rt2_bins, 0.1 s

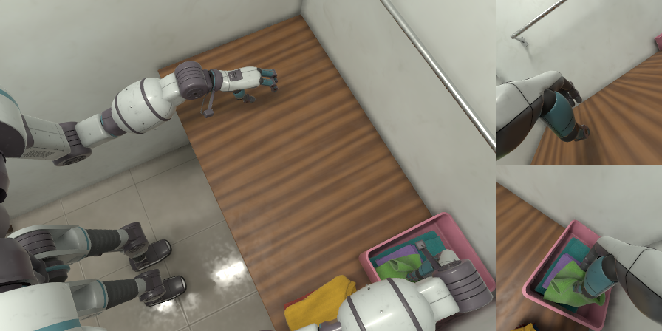R 828 -427 148, -31 0 -95, 95 0 -31, 6, tips 19 39 154, 25 66 153, 5 66 153. L 692 256 143, 48 -7 -87, -87 11 -49, 60, tips 21 -18 153, 30 -98 155, 6 -98 154. Base. Camera 396 -269 1148, 14 30 -94, 90 -43 0

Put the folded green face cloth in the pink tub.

0 130 128 125 128 130 128 254 128 128 128 128 128 128 128 128 128 128 128 128 128 128 128 126 128 128 128 128 128 128 128 128 128 128 128 128
